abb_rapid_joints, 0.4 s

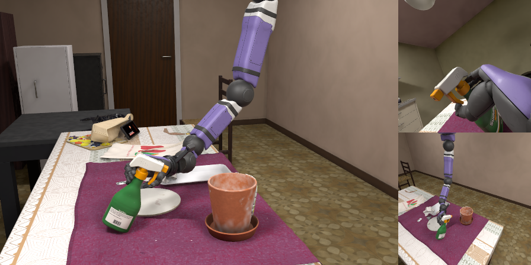R joints 21 9 50 -31 35 44, 565 -38 156, 80 57 -20, 59 -65 48, 45, tips 14 20 121, 21 81 123, 4 79 122, -13 79 119, -28 79 107. Torso joints 404. Base. Camera 1233 679 536, -76 -60 -25, -62 79 -1
MoveAbsJ [21.2,8.8,50.0,-30.7,35.1,43.7], vmax, fine, tool0;
g_MoveTo 45.5;
Set_thumb [13.6,19.7,121.1];
Set_index [20.8,81.0,122.9];
Set_middle [3.9,79.4,122.4];
Set_ring [-12.7,79.4,119.5];
Set_little [-27.8,79.0,106.9];
Set_torso [404.0];
Set_base [0.0,0.0,0.0];

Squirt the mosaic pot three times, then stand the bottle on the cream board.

MoveAbsJ [21.1,8.8,50.1,-30.6,35.1,43.9], vmax, fine, tool0;
g_MoveTo 28.1;
Set_thumb [18.0,39.5,116.6];
Set_index [20.3,65.7,121.8];
Set_middle [4.0,71.1,121.4];
Set_ring [-12.7,74.7,119.0];
Set_little [-27.7,75.6,107.9];
